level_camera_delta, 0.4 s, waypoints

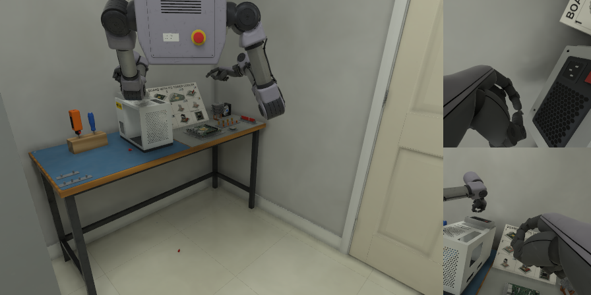R -35 243 1466, -61 79 7, -53 -47 71, 0, tips 33 78 95, 26 110 121, 5 40 64, -11 38 58, -27 36 55. L -586 291 1604, -38 92 -8, 43 9 -90, 0, tips 15 -35 108, 21 -53 110, 5 -44 71, -11 -40 63, -27 -38 57. Base. Camera 1353, 0 38 92, 100 -1 0

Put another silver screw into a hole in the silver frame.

R500500500500500500500t500500500i500500500m500500500r500500500l500499501 L501513508502505502500t500498499i500501499m500500500r500500500l500500500 B500500500
